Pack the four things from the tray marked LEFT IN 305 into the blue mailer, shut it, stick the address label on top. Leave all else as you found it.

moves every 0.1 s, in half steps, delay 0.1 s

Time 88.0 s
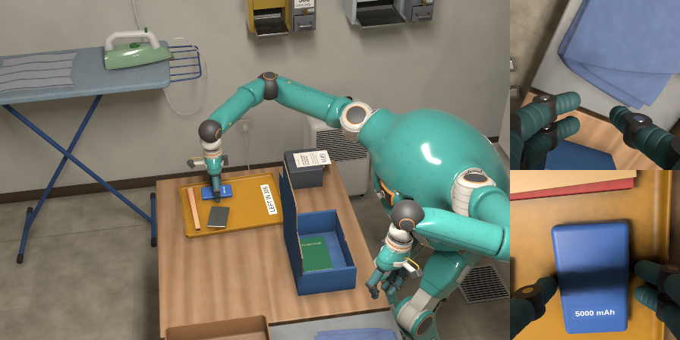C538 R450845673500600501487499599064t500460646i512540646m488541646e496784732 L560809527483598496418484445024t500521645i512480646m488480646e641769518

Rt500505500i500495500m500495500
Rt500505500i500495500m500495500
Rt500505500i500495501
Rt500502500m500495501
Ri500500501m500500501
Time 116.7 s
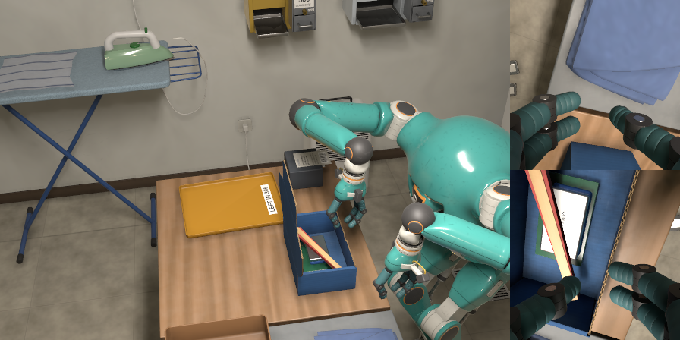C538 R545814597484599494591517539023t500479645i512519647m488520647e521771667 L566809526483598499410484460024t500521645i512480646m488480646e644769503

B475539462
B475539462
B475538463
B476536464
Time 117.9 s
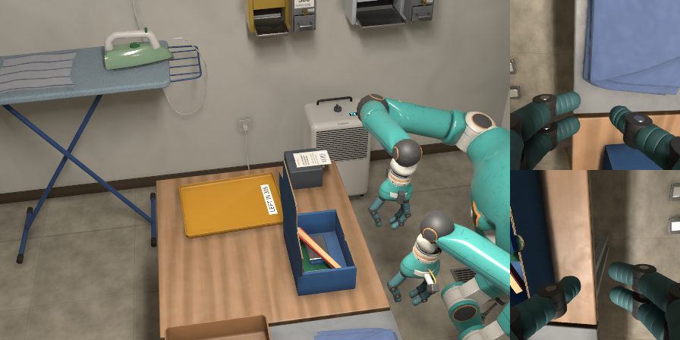C538 R574814595483599498598517513023t500479645i512519647m488520647e571771669 L574809521483598504402484486024t500521645i512480646m488480646e643769478

hold
hold
hold
hold
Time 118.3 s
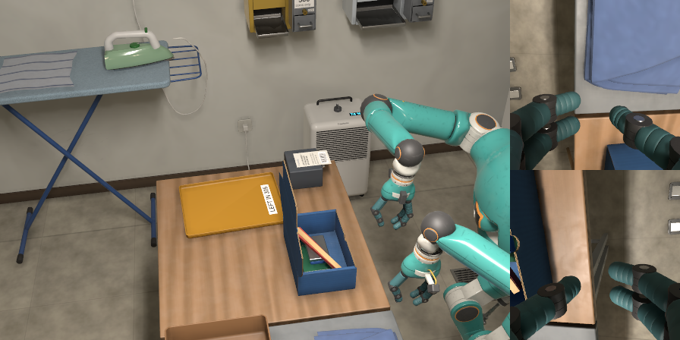C538 R575814595483599498598517512023t500479645i512519647m488520647e574771669 L575809521483598504402484487024t500521645i512480646m488480646e643769477

hold
hold
R486476505496498502500 L479482494502502502500
R469448511492498503500 L455464488507502505500
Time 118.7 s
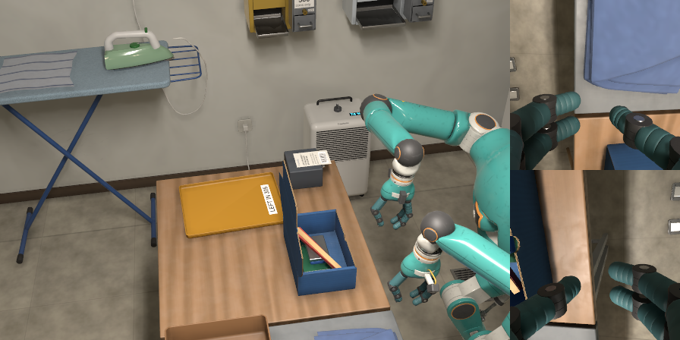C538 R575814595483599498598517512023t500479645i512519647m488520647e574771669 L574808521483598504402484487024t500521645i512480646m488480646e643769477

R454420519488498505500 L430444485509502509500
R444404521485496507500 L416432484511504511500
R440394524483494508500 L407426499511506511500
R438394524485494507500e519464528 L407428519511506513500
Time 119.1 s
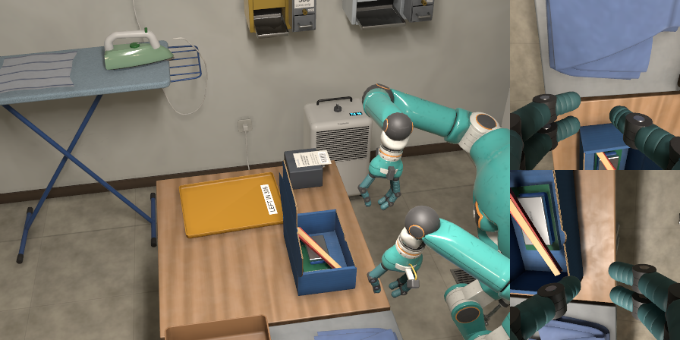C538 R564795599479597488597522513023t500479645i512519647m488520647e576766675 L558796518477597512403478488024t500521645i512480646m488480646e636767480

R436392524485496507500e527450526 L412434547513504515500e434476548
R436394524483496508500e524454520 L420442570513504515500
R426402527481494510500 L430450587511504513500
R413420532481494510500 L437458596511504513500
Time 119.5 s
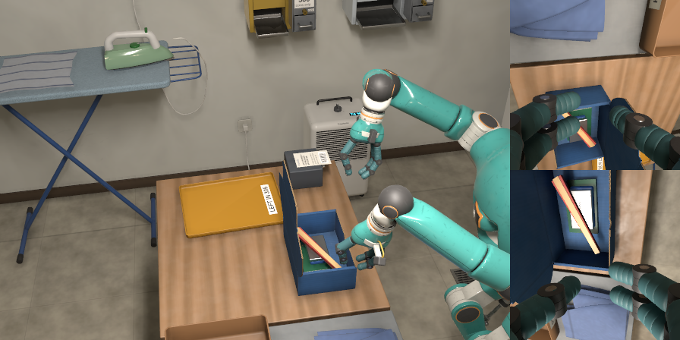C538 R551772604475594475595529513023t500479645i512519647m488520647e581757680 L540782530469592523405471490024t500521645i512480646m488480646e621763491

R399448538481496510500 L439460600511504513500
R389476541481496512500 L439460600511504513500
R386504543483496512500 L441460598511504513500
R392520543485496509500 L445464594511502513500
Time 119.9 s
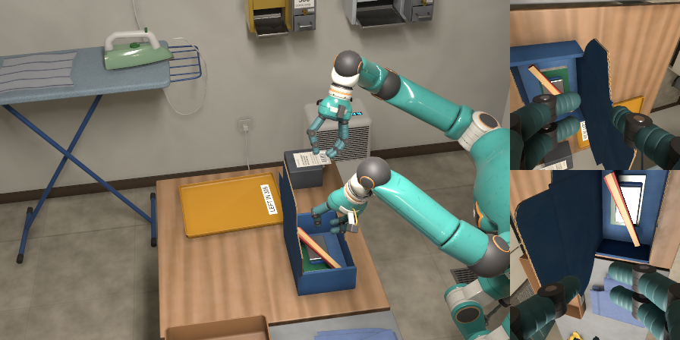C538 R528762612470587461592537513023t500479645i512519647m488520647e581757682 L526773552462587531408463490024t500521645i512480646m488480646e609759505

R411524535487498507500 L455470577509502511500
R436520524491498507500 L467478555507502507500
R467510511 L483488528
L495496509
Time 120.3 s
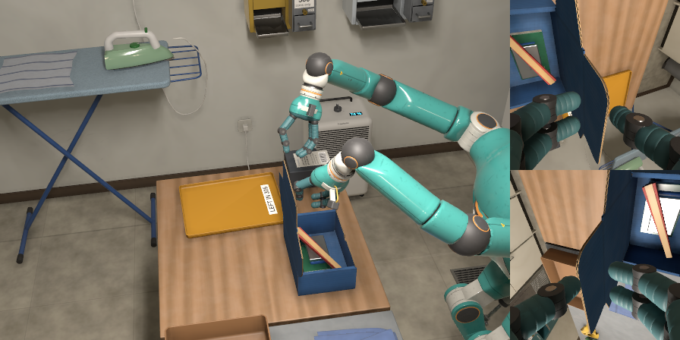C538 R511767618468582454590542512023t500479645i512519647m488520647e579762682 L517767567457582537410458489024t500521645i512480646m488480646e602757519

hold
hold
R491520491 L491520507
R482538482 L479538516
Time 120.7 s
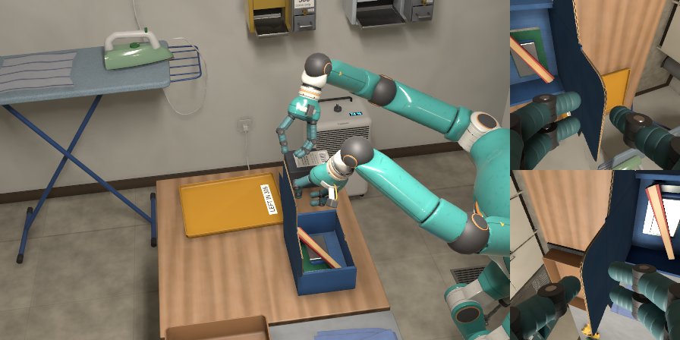C538 R511767618467582454590542511023t500479645i512519647m488520647e579762682 L517767567457582537410458489024t500521645i512480646m488480646e601756520

R478548478 L472548519
R478544480t500504500i500496500m500495500 L475544516500498500500t500496500i500504500m500504500
R487532485t500499500i500495500m500494500 L483530514t500495500
R495516490t500499500i500495500 L493516507t500495500i500505500m500505500
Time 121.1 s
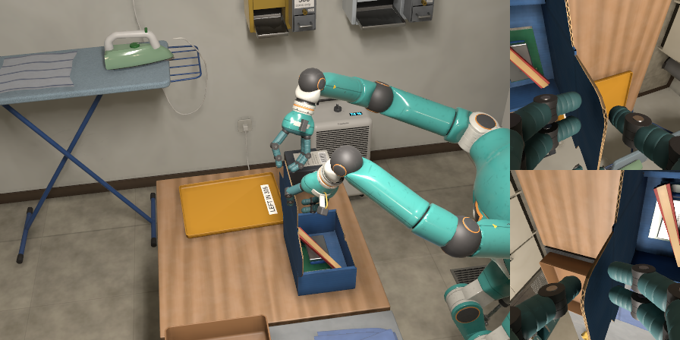C538 R506776614467582454590542512020t500481645i512518647m488518647e576766680 L512776571457582537410458488020t500519645i512482646m488482646e598761522

R498506496498500502500i500495500m500494500 L496508502500500502500t500495500i500505500m500505500
R500506498498500504500i500495500m500494500 L498506502500500504500t500495500i500505500m500505500
R502504500499500508500i500495500m500494500 L502504502499500508500t500495500i500505500m500505500
R508504501499500514500i500495500m500494500 L508502501497500514500t500495500i500505500m500505500
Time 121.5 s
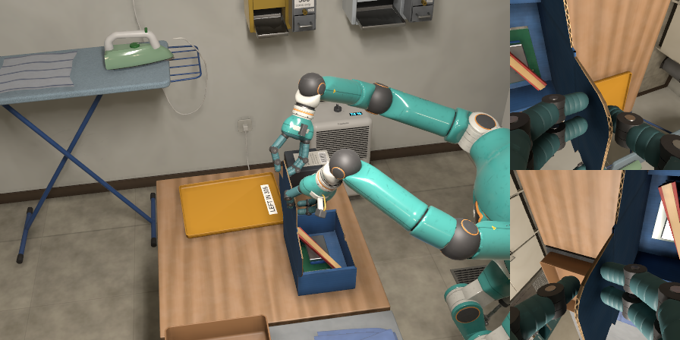C538 R506778613465581453589544511016t500479645i512512647m488511647e576768681 L511778572455581537411456488009t500513645i512487647m488487646e598762521

R512502501498500516500i500500499m500494500 L512502501498500516500t500500499i500505500m500505500
R512502501498500518500t500502500i500498499m500498499 L512504501498500518500t500500499i500502500m500505500
R512504503498500520500t500506498i500495498m500497498 L512506501498500520500i500500499m500505500e524502458
R516506502496500522500t500510496i500492497m500494496 L516506502496500522500t500495499i500502499m500501499
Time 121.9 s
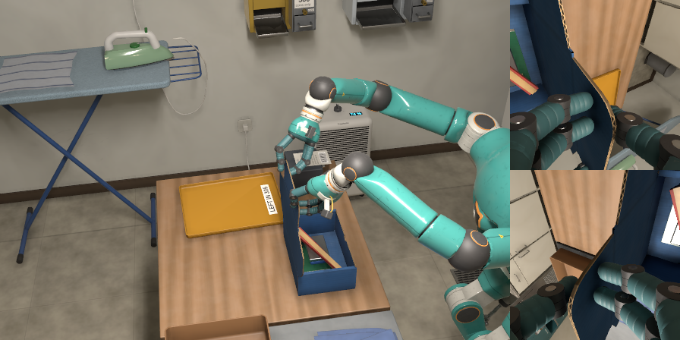C538 R508779613455575452582556511011t500480645i512511646m488506647e577771689 L513779572445575535418445489005t500514646i512490647m488493647e601763514

R520508504497498526500t500511496i500491497m500493497 L520508502497500526500t500489497i500506498m500503498
R522510504497498528500t500506498i500493497m500496498 L522512502497500530500t500485494i500510497m500506496
R524516504497500528500t500506499i500492497m500497499e523514556 L524518502497500528500i500511496m500507497
R526524503497500528500 L524526502495500527500i500512495
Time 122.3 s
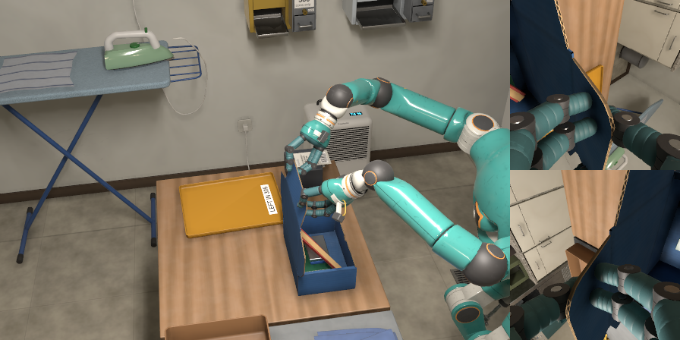C538 R512780613441564450569571509003t500485643i512507645m488502644e580775700 L518780573430563533431429490001t500511645i512490647m488495645e607764504

R526532503496500524500t500505498i500495498 L522536502496500524500
R522540504498500518500t500505498i500497499m500499500 L518546502496500520500t500491496i500508497m500504498
R518544502499500510500t500502499i500501500m500501500 L512548501497500512500t500497499i500501500m500501500
R512544501t500500499i500504501m500502500 L506548499t500501500i500495502m500498501
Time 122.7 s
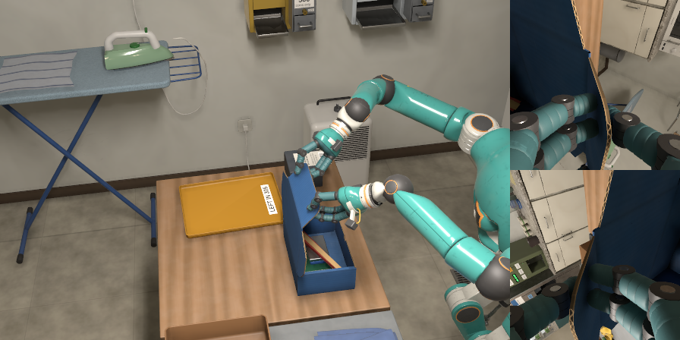C538 R518786614431551449556583507000t500484644i512503644m488501644e585778709 L524785574420551532444417493000t500512645i512495645m488497644e613767496

R506538501500500500500t500498500i500505501m500503500 L504544502t500501500i500493502m500497501
R504536502t500497500i500506501m500504500 L502540500t500502499i500492501m500496500
R504530502t500495501i500506501m500505501 L502536500t500502499i500493500m500494500
R502528502i500510501m500513502 L502532500t500506499i500492500m500489501
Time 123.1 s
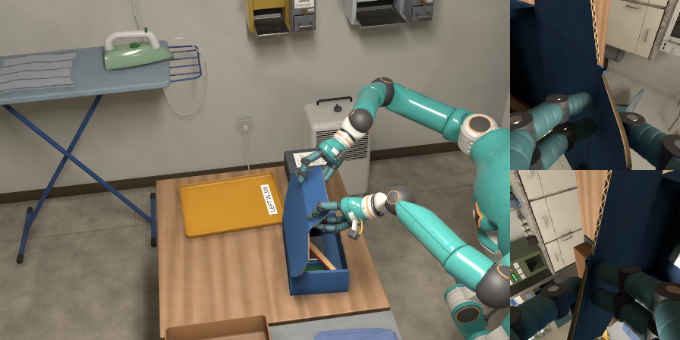C538 R519793614431550448555583507007t500482644i512508645m488504644e586782712 L525793574420551532445417493008t500517646i512488646m488493645e613771494

R502522500502500498500t500499501i500509501m500513502 L500524498t500505499m500489501
R500508500501500494500i500507501 L500512498499500494500t500504499m500492501
R494476505503500486500m500506501 L495478492502500484500m500495501
R487446515504500476500t500499501i500504501m500505501e496460482 L492446481504500476500t500500499i500497500m500496500e501462514
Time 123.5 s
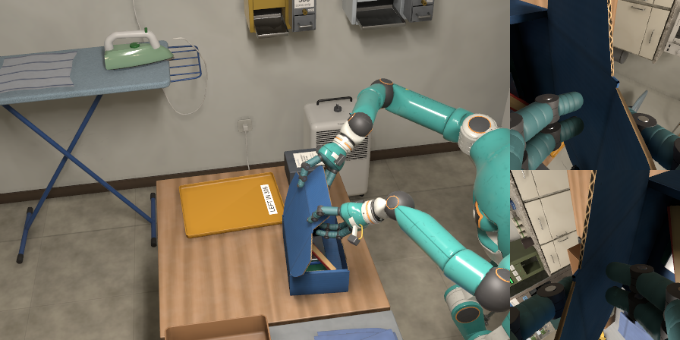C538 R520797615433553449558581508020t500480645i512518646m488517646e586784713 L525797574422553532442419493025t500525645i512482646m488483646e613773493

R478438540505500465500 L490440455505500465500m500497500
R466454566504500459500t500498500i500502500 L487454427506500457500m500498500
R455488581503500451500t500499500m500501500 L481488409507500451500t500499500
R450520585505500447500 L477520406509502447500t500498500
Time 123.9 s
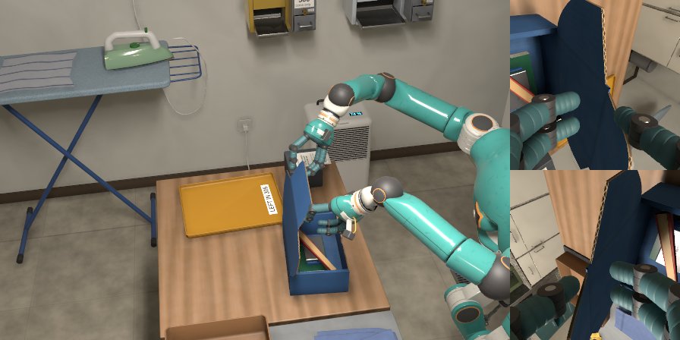C538 R514786625449571451577562510025t500478646i512520647m488521647e585776709 L523786562439571534422438489028t500524645i512479646m488480646e613767496

R455536571506498453500 L474538422510502453500t500498501
R461538552502498462500 L476540442507502463500
R477526528502500478500 L485526467504500478500
R491512511501502492500 L493510489
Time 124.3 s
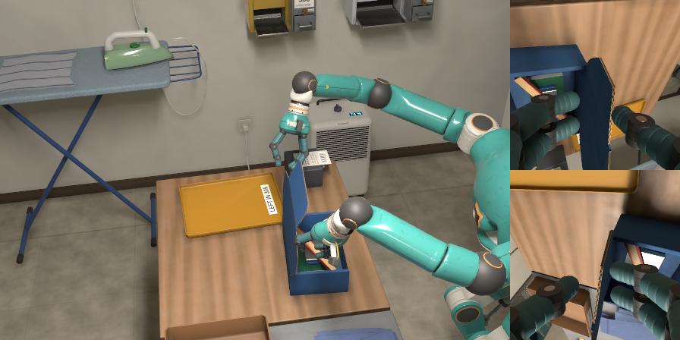C538 R506793639476584452593534513026t500478646i512521646m488521647e580776700 L518794547464584540407466488026t500523645i512479646m488480646e607769502

hold
hold
hold
hold
hold
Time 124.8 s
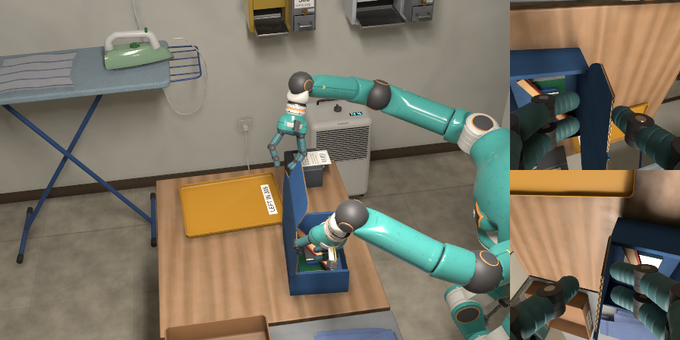C538 R506794639477585453594532512026t500478646i512521646m488521647e580776699 L518794546465585540406468488026t500522646i512479646m488480646e605769503

R498500500
hold
hold
hold
R515480493501502508500t500501500i500499500m500499500 L509480509499502506500t500498499
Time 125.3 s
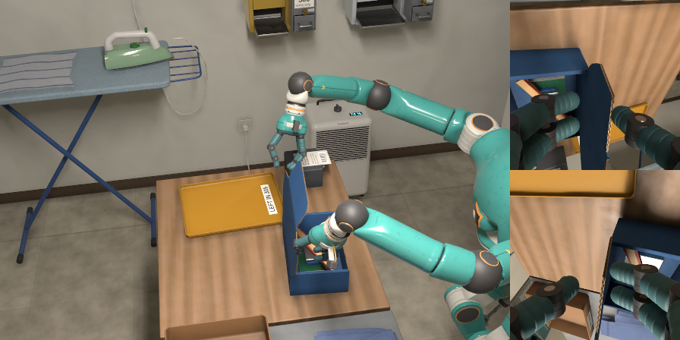C538 R505794639477585453594532512026t500478646i512521646m488521647e579776698 L518794546465585540406467488026t500522646i512479646m488480646e605769503

R533456483500502516500 L518456520498504516500t500494498i500503499m500503499
R551432471498504526500 L527430534497504526500t500497499i500501500m500501500
R563420462499506530500 L530418543497504532500t500495499i500504499m500504499
R563420448497508534500 L528422558495506535500t500502501i500500501m500499501
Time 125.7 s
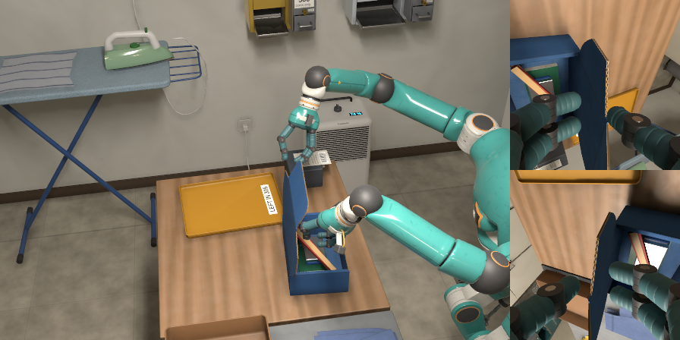C538 R513784635463581454588546510024t500479646i512520646m488520647e583774704 L522783552455580539412454491021t500519644i512480646m488481646e609766500

R552434437497508534500 L523436568495506535500
R534462434497506528500 L512462567497506530500e510482499
R517486442498502520500 L503486554498504520500
R505500465499500510500 L499498530499502510500
